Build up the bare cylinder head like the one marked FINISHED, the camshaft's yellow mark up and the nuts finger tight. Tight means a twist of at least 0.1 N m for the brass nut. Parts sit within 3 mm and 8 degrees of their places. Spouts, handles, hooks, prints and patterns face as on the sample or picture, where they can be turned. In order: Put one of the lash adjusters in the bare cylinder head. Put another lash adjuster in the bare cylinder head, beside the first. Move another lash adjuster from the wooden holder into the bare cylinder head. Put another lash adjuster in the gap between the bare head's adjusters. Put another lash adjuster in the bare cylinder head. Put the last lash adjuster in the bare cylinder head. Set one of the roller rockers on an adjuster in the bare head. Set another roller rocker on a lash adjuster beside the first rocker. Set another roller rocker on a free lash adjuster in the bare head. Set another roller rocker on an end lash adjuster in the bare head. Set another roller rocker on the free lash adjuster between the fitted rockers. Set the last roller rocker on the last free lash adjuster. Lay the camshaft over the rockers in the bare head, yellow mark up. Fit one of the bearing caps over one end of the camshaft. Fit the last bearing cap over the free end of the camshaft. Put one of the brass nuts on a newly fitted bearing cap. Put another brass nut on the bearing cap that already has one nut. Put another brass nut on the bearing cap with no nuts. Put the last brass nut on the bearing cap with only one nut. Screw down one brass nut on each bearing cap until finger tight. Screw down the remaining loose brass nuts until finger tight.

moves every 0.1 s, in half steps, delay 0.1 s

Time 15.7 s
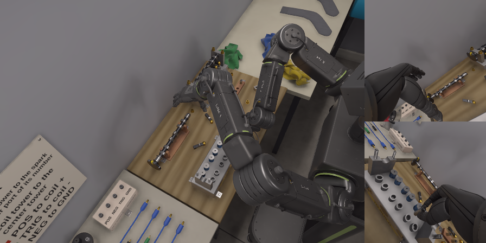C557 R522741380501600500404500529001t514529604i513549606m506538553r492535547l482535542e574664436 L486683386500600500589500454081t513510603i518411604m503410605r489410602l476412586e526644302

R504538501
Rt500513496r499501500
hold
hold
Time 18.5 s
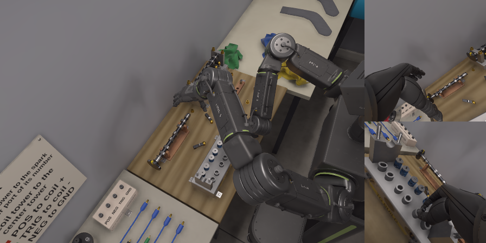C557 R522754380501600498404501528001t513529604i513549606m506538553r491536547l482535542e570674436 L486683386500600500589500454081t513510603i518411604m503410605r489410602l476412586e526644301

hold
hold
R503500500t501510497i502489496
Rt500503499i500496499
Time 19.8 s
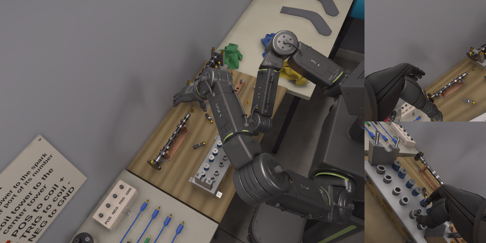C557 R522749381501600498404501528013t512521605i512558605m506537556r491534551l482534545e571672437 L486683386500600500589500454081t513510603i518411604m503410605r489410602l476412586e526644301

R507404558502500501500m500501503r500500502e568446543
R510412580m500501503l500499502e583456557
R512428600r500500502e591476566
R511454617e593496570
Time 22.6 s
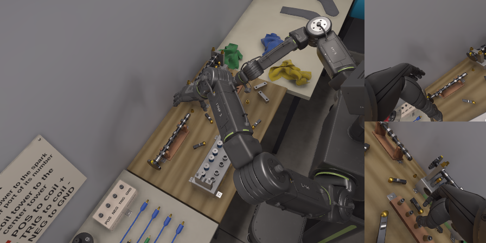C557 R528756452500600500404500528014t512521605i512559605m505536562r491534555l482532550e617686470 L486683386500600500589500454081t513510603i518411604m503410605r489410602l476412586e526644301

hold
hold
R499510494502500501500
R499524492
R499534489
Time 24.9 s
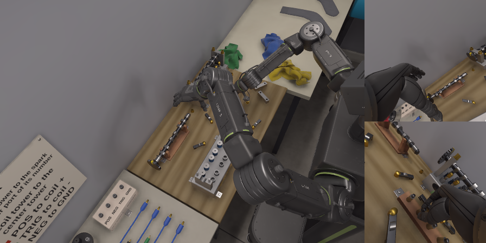C557 R527767450500600500404500528002t513529605i513551606m505536562r491534555l482532550e613691470 L486683386500600500589500454081t513510603i518411604m503410605r489410602l476412586e526644301

Rt501510496i501490496m500500497r500500498l500500498
R503498497t501514495i502487495
R503486497m500500497r500500497l501500498
R503474497t501514495m500500497l501500498
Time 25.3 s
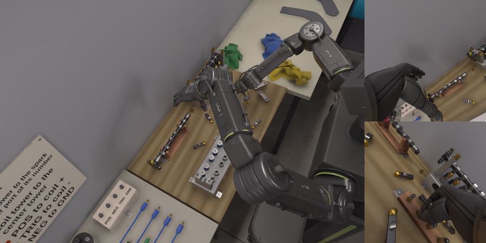C557 R527767450500600500404500528001t513530604i513549605m505537560r491534554l482532549e613691470 L486683386500600500589500454081t513510603i518411604m503410605r489410602l476412586e526644301

R501458496t502514495r500500498
R500446490m500500497r500500498l500500498
R497428469e501462496
R496412448m500500497r500500498l500500498e488458490
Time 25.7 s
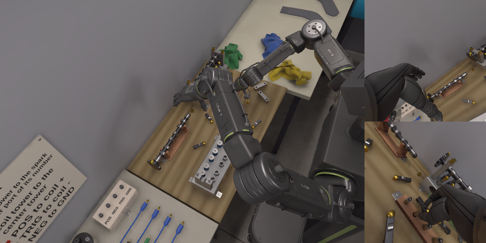C557 R527761450500600500404500528000t512530604i513549605m505537557r492533552l483532547e615689470 L486683387500600500589500454081t513510603i518411604m503410605r489410602l476412586e526644301

R493400430e479450485
R492392421m500500498r500501498l500501498e474446481
R491390418500500500500e472440477
R490390414m500501498r500501498e467438474
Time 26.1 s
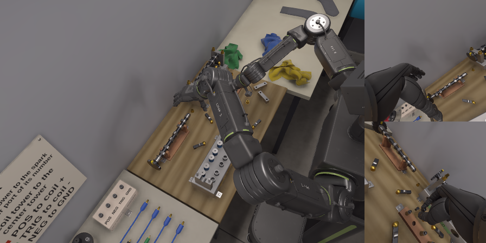C557 R526745440500600501404499528000t512530604i513549605m505537555r492533550l482533545e613680468 L486683386500600500589500454081t513510603i518411604m503410605r489410602l476412586e526644301

R490400407e460440467
R489412399e450440460
R488434385e437446451
R485454375e423452443
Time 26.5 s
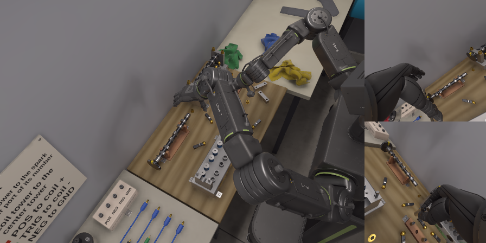C557 R524728424499600501404499528001t512530604i513550605m505538553r492534548l482533544e606670462 L486683386500600500589500454081t513510603i518411604m503410605r489410602l476412586e526644302

R483480368e414462435
R483504368e407476430
R485528369e404490425
R485546375e402506421
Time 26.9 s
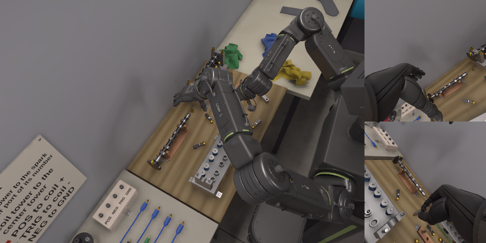C557 R521723403500600501404499528001t512530604i513550605m505538553r492534548l482533544e592662452 L486683386500600500589500454081t513510603i518411604m503410605r489410602l476412586e526644302

R485562382e406518419
R487574389e411530420
R490580402e419540422
R493580417e430544431
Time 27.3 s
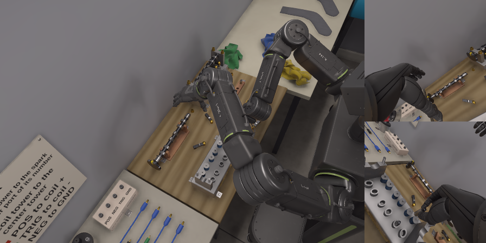C557 R518733382500600501404500528001t512530604i513550605m505538553r492534548l482533544e576664438 L486683386500600500589500454081t513510603i518411604m503410605r489410602l476412586e526644302

R496570445
R499558473
R502536491
R503516500t503513495i502487495r500501499l500501499
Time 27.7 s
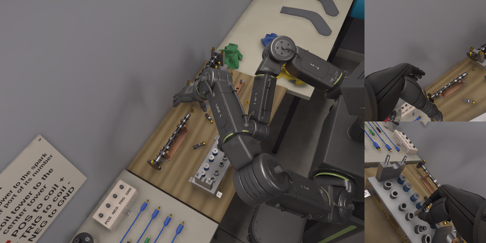C557 R516745371500600501404500528001t512530604i513550605m505538553r492534548l482533544e566671428 L486683386500600500589500454081t513510603i518411604m503410605r489410602l476412586e526644301

hold
hold
hold
hold
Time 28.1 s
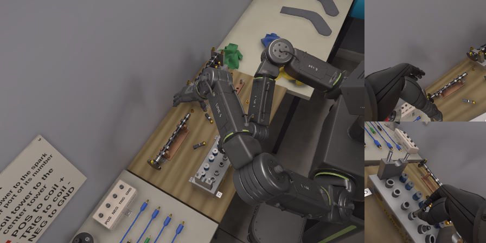C557 R516748370500600500404500528001t513530604i513549605m505538553r492535547l482534543e565672428 L486683386500600500589500454081t513510603i518411604m503410605r489410602l476412586e526644301

hold
R503498503
hold
R503500503
hold
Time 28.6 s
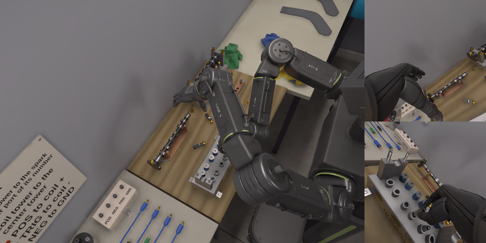C557 R516748371500600500404500528001t513530604i513549605m505538553r492535547l482534543e565672428 L486683386500600500589500454081t513510603i518411604m503410605r489410602l476412586e526644301

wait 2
R503502500500500503500
R503504500501500506500
R504508501
R504510501499500504500
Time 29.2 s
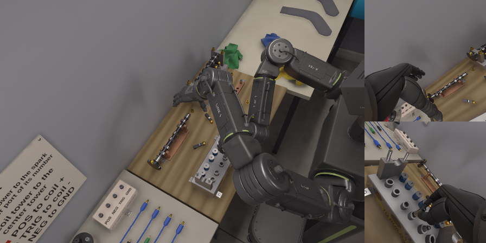C557 R516748371498600501404498528001t513530604i513549605m505538553r492535547l482534543e565673428 L486683386500600500589500454081t513510603i518411604m503410605r489410602l476412586e526644301

R503510500500500503500
R503510500
R503510500
R503510500
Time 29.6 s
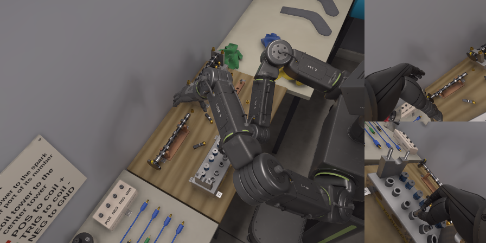C557 R516750371496600501404496528001t513530604i513549605m505538553r492535547l482534543e565674428 L486683386500600500589500454081t513510603i518411604m503410605r489410602l476412586e526644301

R503512500
R503514500t501512496r500501500l500501500
R503516500
R503514500
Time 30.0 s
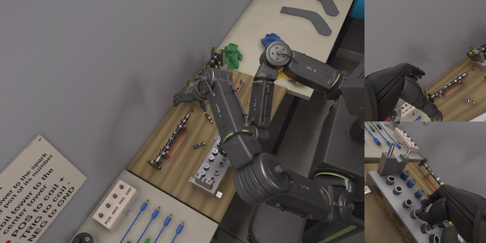C557 R516752371497600501404496528001t513530604i513549605m505538553r492535547l482535543e564675428 L486683386500600500589500454081t513510603i518411604m503410605r489410602l476412586e526644301

R503510500
hold
hold
hold
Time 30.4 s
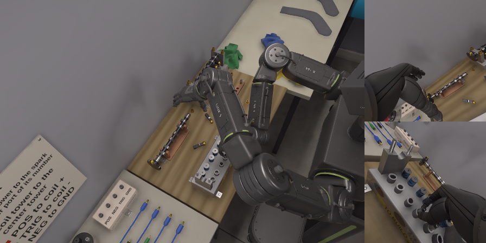C557 R516754371496600501404496528001t513530604i513549605m505538553r492536547l481535543e564677428 L486683386500600500589500454081t513510603i518411604m503410605r489410602l476412586e526644301

R503500500t501510497i501490497
Rt500503499i500497499
Rt500499500i500501500
Ri500501500
Rt500498500i500502500
R502496501t500498500i500502500
R502484501t500494500i499506500m500500501r500499501l500499501e504488498
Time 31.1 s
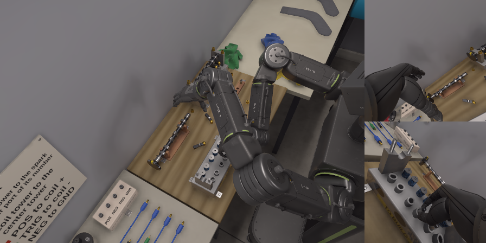C557 R516755371496600501404496528004t513528604i513552605m505538553r492536547l481535543e564677428 L486683386500600500589500454081t513510603i518411604m503410605r489410602l476412586e526644301

R503466503t500493500m500500502r500498503e510476503
R506448515m500499506r500498505l501498504e521464515
R508436532i500502500m500499504l500499503
R513428560m500499506l501499505
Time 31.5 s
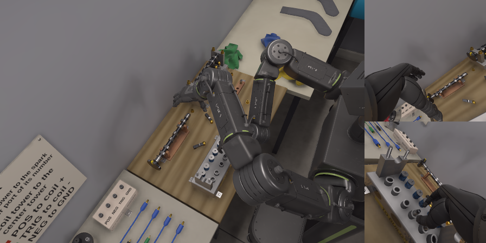C557 R517749372496600501404496528013t512521604i512558606m505537556r492534551l482534545e565673428 L486683386500600500589500454081t513510603i518411604m503410605r489410602l476412586e526644301

R518424586m500500505r500500502
R522422603500500497500l501499503e587458583
R523424611r500500502e597464584
R525430615r500500502l500500501e602474580
